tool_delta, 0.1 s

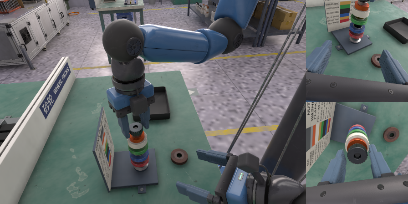R -60 349 344, 0 100 0, 84 0 54, 45. L 76 401 249, -77 35 54, 57 0 82, 93. Camera 531, -3 62 79, 100 4 0

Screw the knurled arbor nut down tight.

R500500500500500446500 L500500500500500500500
